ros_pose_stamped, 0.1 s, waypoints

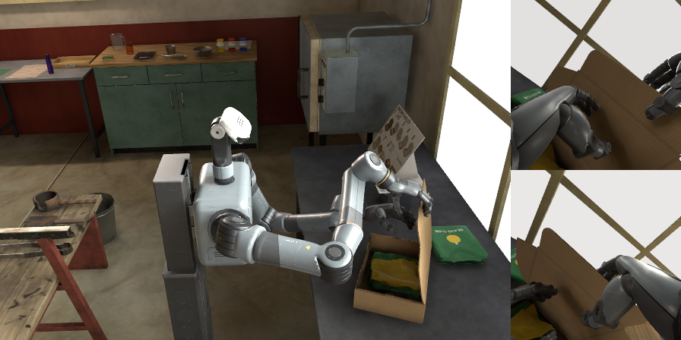R 649 -39 347, 26 -4 -97, 95 -18 26, 60, tips 17 8 123, 27 85 125, 6 85 124, -16 85 121. L 642 11 249, 50 -85 -18, -87 -48 -13, 60, tips 17 -9 123, 27 -85 125, 6 -85 125, -16 -85 121. Base. Camera 191 -1305 1210, -3 87 -48, 100 1 -4
right_pose: {position: {x: 0.6493, y: -0.0387, z: 0.3466}, orientation: {x: 0.764, y: 0.632, z: 0.085, w: 0.099}}
right_gripper: {position: 0.0602}
right_thumb: {thumb_x: 0.0168, thumb_y: 0.0083, thumb_z: 0.1233}
right_index: {index_x: 0.0270, index_y: 0.0850, index_z: 0.1245}
right_middle: {middle_x: 0.0056, middle_y: 0.0851, middle_z: 0.1244}
right_ring: {ring_x: -0.0160, ring_y: 0.0852, ring_z: 0.1212}
left_pose: {position: {x: 0.6423, y: 0.0108, z: 0.2494}, orientation: {x: 0.639, y: -0.427, z: 0.575, w: 0.279}}
left_gripper: {position: 0.0600}
left_thumb: {thumb_x: 0.0167, thumb_y: -0.0086, thumb_z: 0.1235}
left_index: {index_x: 0.0270, index_y: -0.0850, index_z: 0.1245}
left_middle: {middle_x: 0.0056, middle_y: -0.0852, middle_z: 0.1245}
left_ring: {ring_x: -0.0160, ring_y: -0.0848, ring_z: 0.1213}
base: {forward: 0.0000, left: 0.0000, turn_left: 0.000}

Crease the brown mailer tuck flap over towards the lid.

right_pose: {position: {x: 0.6532, y: -0.0287, z: 0.3526}, orientation: {x: 0.798, y: 0.586, z: 0.085, w: 0.111}}
right_gripper: {position: 0.0601}
right_thumb: {thumb_x: 0.0169, thumb_y: 0.0084, thumb_z: 0.1233}
right_index: {index_x: 0.0268, index_y: 0.0847, index_z: 0.1245}
right_middle: {middle_x: 0.0056, middle_y: 0.0854, middle_z: 0.1245}
right_ring: {ring_x: -0.0162, ring_y: 0.0855, ring_z: 0.1205}
left_pose: {position: {x: 0.6425, y: -0.0192, z: 0.2494}, orientation: {x: 0.590, y: -0.487, z: 0.584, w: 0.271}}
left_gripper: {position: 0.0601}
left_thumb: {thumb_x: 0.0168, thumb_y: -0.0089, thumb_z: 0.1234}
left_index: {index_x: 0.0268, index_y: -0.0855, index_z: 0.1245}
left_middle: {middle_x: 0.0056, middle_y: -0.0854, middle_z: 0.1245}
left_ring: {ring_x: -0.0157, ring_y: -0.0850, ring_z: 0.1213}
base: {forward: -0.0005, left: 0.0000, turn_left: 0.000}
